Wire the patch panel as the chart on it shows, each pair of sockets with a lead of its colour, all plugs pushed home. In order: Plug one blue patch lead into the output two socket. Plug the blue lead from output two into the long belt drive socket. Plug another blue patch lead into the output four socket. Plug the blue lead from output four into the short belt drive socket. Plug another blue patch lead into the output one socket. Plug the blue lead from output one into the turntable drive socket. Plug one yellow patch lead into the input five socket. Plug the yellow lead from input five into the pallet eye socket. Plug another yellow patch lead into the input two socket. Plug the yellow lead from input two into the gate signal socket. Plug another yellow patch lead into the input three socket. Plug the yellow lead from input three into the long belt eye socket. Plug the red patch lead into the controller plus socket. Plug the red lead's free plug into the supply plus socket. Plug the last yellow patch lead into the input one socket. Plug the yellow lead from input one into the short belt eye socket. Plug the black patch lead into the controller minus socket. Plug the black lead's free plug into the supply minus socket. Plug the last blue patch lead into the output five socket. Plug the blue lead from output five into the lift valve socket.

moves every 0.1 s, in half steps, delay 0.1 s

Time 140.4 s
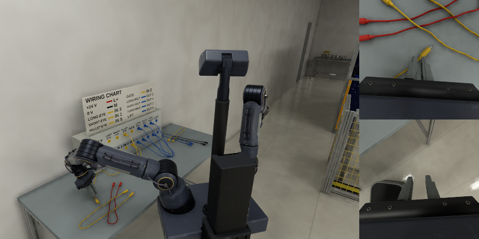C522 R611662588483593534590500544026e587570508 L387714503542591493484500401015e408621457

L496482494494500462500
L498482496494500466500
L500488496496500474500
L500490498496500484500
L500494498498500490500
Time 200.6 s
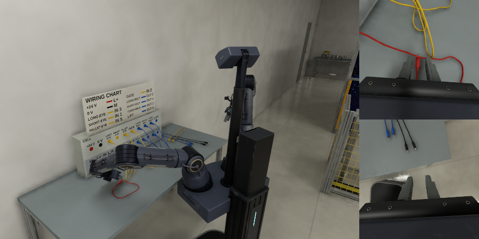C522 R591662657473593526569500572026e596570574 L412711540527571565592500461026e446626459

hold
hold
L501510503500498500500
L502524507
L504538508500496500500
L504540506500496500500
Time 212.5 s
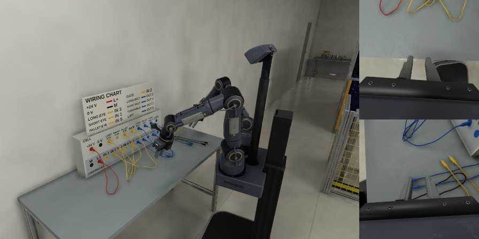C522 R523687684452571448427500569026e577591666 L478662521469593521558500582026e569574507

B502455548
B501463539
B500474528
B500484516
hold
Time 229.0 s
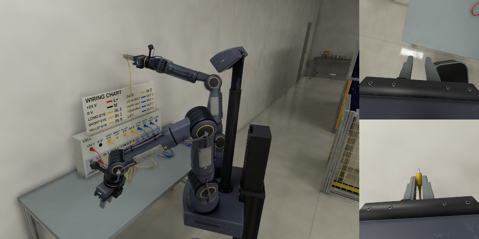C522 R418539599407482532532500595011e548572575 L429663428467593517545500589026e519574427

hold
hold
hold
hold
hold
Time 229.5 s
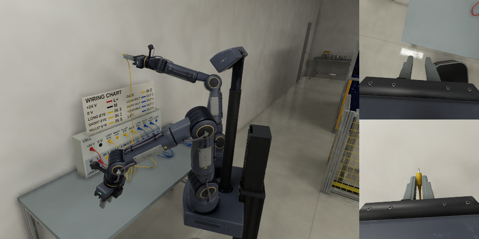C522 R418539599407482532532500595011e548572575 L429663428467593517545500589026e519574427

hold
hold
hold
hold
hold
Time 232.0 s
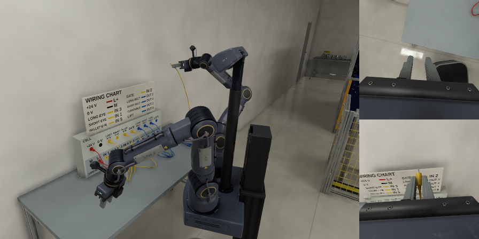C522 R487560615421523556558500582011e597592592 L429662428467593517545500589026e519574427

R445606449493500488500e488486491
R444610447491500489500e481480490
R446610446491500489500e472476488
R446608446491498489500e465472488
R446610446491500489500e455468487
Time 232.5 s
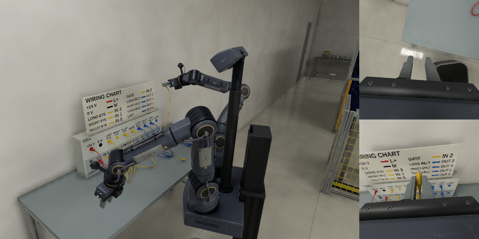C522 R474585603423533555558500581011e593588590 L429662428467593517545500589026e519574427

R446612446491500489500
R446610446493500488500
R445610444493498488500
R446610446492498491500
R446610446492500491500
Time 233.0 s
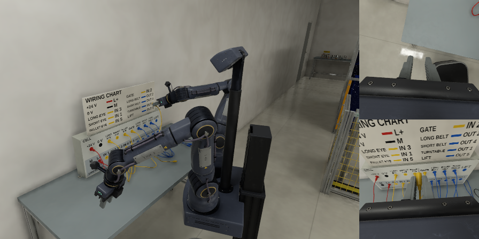C522 R459614589427545552558500582011e578578585 L429662428467593517545500589026e519574427

R448606447491500489500
R448608447491500489500
R448608447492500491500
R448608447492498491500
R446610446491498489500
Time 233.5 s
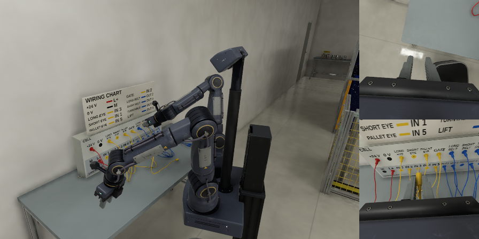C522 R444645574432555549558500581011e544572574 L429663428467593517545500589026e519574427

R446610446491500489500
R447608445492500491500
R447608445492500491500e385536444
R448606447492498491500
R444606451492498491500
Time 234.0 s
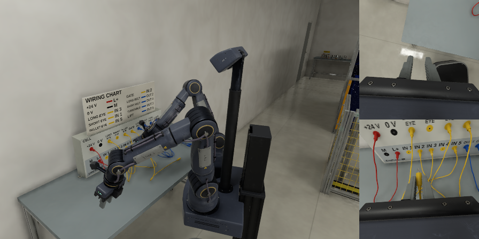C522 R429674560438565545558500581011e513580561 L429663428467593517545500589026e519574427

R439602462492500491500
R428588486493500492500
R416574511494498494500
R408552541
R407536558
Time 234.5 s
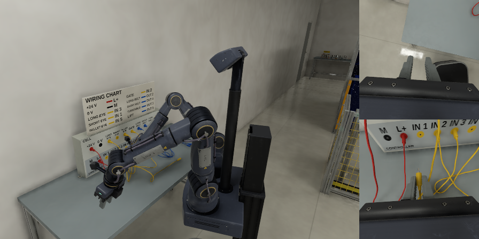C522 R412695557443571542558500581011e494593556 L429663428467593517545500589026e519574427

R416524562
R433516552
R453508539
R468504528
R482500517
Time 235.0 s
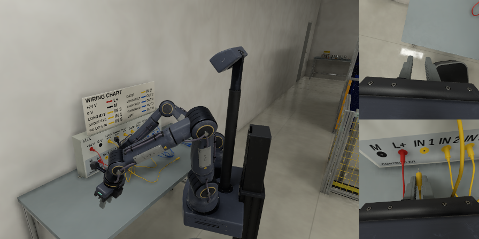C522 R394701569443571541558500581011e484606561 L429663428467593517545500589026e519574427

R489500509
hold
hold
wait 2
R504502514
R502508527
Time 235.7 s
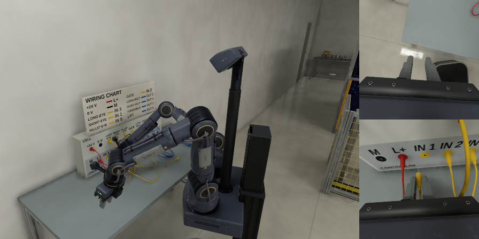C522 R391702571442571541558500582011e483609562 L429663428467593517545500589026e519574427

R497510534
R491508533
R488504528
R487500521
R488498511
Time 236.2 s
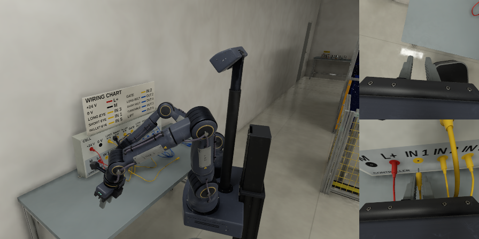C522 R389704578442571541558500582011e482611566 L429663428467593517545500589026e519574427

R490498510
R490498510
R490498510
R489498509
R489498509501500502500
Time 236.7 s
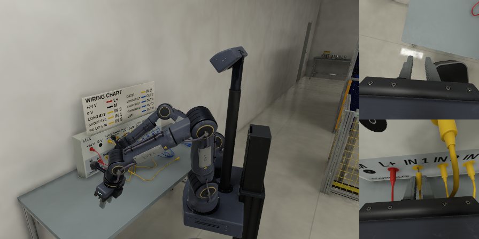C522 R386704580442571541558500582011e480614567 L429663428467593517545500589026e519574427

R487496514
R487496514502500503500
R486494515503502505500
R486494515
R486494515
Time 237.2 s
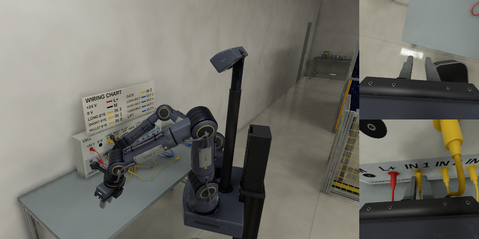C522 R384704581442570541558500581011e480615567 L429662428467593517545500589026e519574427

hold
hold
hold
R498494508
R500496504502500503514
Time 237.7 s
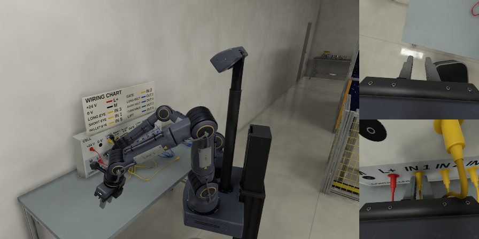C522 R383704582442570542558500581011e479616567 L429663428467593517545500589026e519574427

hold
hold
hold
R504496500
R514486492
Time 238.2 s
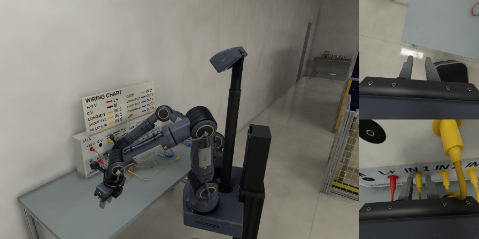C522 R383704583441569542559500581025e479616567 L429663428467593517545500589026e519574427

R526472485
R547462469
R566460455e535440484
R585458439e544430480
R600456433e552428475
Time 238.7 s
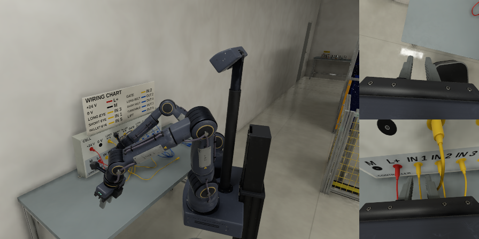C522 R396695573441569542558500581025e487602563 L429663428467593517545500589026e519574427

R613458440500508500500e557430474
R621460453500518500500
R631460480499532498500
R637464506499544498500
R639468529499554498500
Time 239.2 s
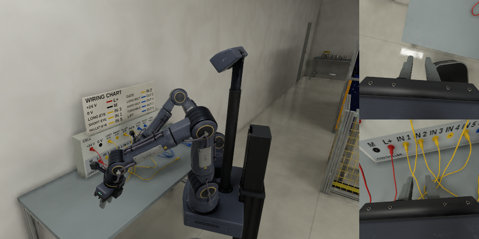C522 R427685565450569553573501568025e502586558 L429663428467593517545500589026e519574427

R640472539499560498500
R641478548499564498500
R637486553499566498500
R628498558499566498500
R619512563499566498500
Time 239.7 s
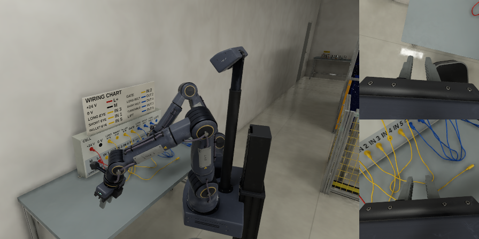C522 R460680576484569570598501522025e513579560 L429663428467593517545500589026e519574427

R612528570499568498500
R599538572499566498500
R590552580499566498500
R580562583497564499500
R573570583498562501500
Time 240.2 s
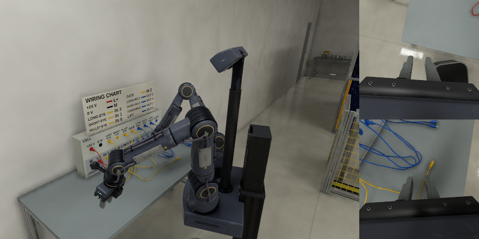C522 R483690593521570568595500470025e511581564 L429663428467593517545500589026e519574427

R571572579498558501500e456546551
R560566567500546500500e460546551
R547558554500534500500
R532544535500520500500
R522530522498510501500
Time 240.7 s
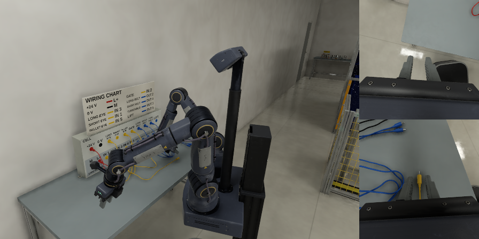C522 R498708611548570552574500432025e499594577 L429662428467593517545500589026e519574427

R511518512
R508510507
R504506502
hold
hold
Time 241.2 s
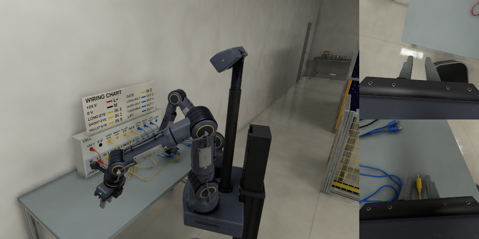C522 R500711613548571551573500431025e498595578 L429663428467593517545500589026e519574427

hold
R504512502
R505524504
R504536507
R503542505
R504538502
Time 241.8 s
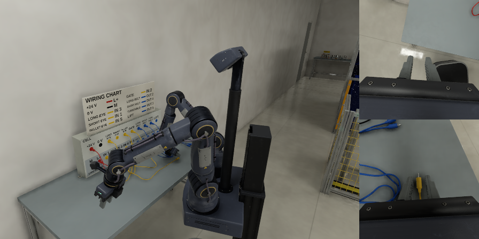C522 R500716614549571551573500431025e493601579 L429663428467593517545500589026e519574427

R503526501
R502512499
hold
hold
R500500500500500500474
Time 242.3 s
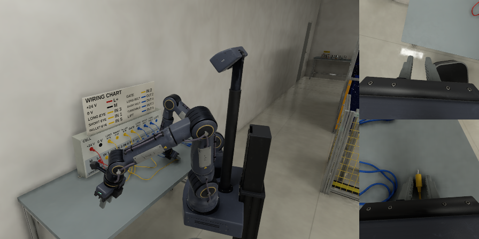C522 R500721614548571551573500431025e490604579 L429663428467593517545500589026e519574427

hold
R503500501
hold
hold
hold
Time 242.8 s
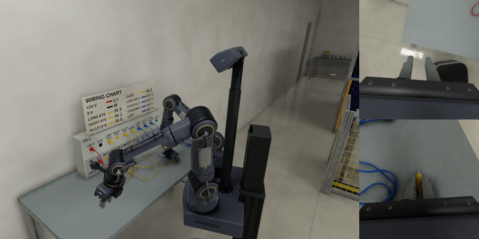C522 R500721614549571551573500431011e490604579 L429663428467593517545500589026e519574427

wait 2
R500480500
R499458498500498500500
R491432492501490502500
R480416481500478500500e555436480
R463410468500462500500e560434472
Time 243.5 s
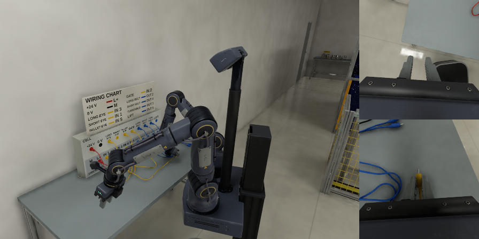C522 R498711613545571554576501435011e495597577 L429662428467593517545500589026e519574427

R450412457502450499500e561438465
R439416450502442499500
R431418448500438500500
R425426451500436500500
R418438455500436500500
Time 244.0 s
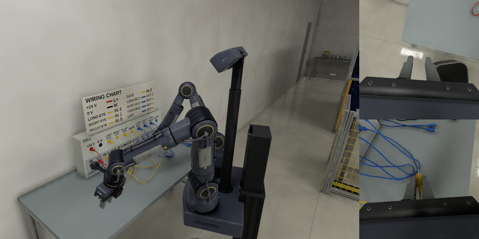C522 R482688600512571569599500483011e515580569 L429663428467593517545500589026e519574427

R405450460502436499500
R397464465500436500500
R387482473500436500500
R379492478499436503500
R370506483499436503500
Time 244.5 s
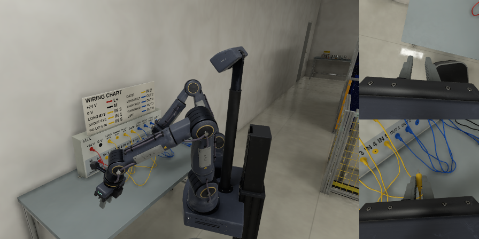C522 R454680591473571565592499539011e518578568 L429663428467593517545500589026e519574427

R365516486498436501500
R363516494500440500500
R368510502501446502500
R383502517499460503500
R407494526498474501500
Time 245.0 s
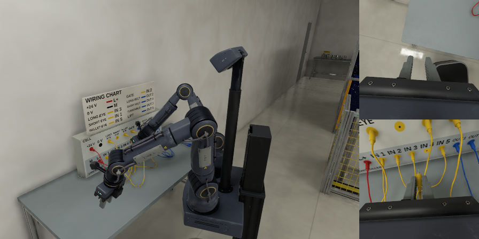C522 R420683590445571545563499578011e507585571 L429663428467593517545500589026e519574427

R435490528498488501500
R462490522498494501500
R481492515
R490494510
R497498506
